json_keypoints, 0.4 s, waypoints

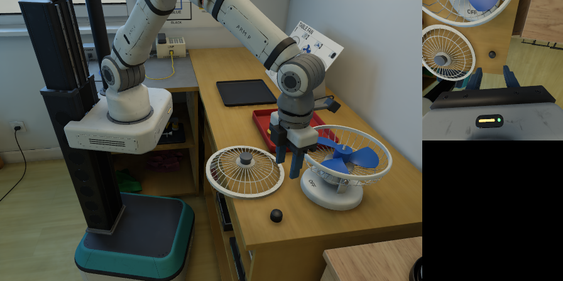R 576 -337 184, 5 1 -100, 49 -87 2, 48. Base. Camera 464 -886 630, -10 81 -58, 99 13 2
{"arm": {"points": [569.8, -337.8, 303.8, 559.3, -307.4, 183.4, 592.2, -366.3, 184.5]}, "base": [0.0, 0.0, 0.000]}

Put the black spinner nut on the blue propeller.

{"arm": {"points": [575.4, -339.4, 166.6, 555.0, -311.8, 46.8, 595.2, -366.0, 46.4]}, "base": [0.2, 0.0, 0.000]}
